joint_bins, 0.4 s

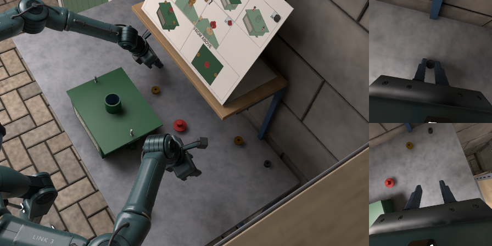R joints 93 44 -103 95 -115 62 60, 593 -217 149, 50 -1 -87, -1 -100 0, 45. L joints 78 26 -108 48 78 -38 -141, 703 271 21, 53 2 -85, 7 -100 2, 21. Torso joints 405. Base. Camera 293 -636 1173, 28 46 -84, 90 -44 6

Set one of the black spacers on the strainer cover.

128 128 128 128 128 128 128 103 152 165 117 208 90 109 181 35 128 128 128 128
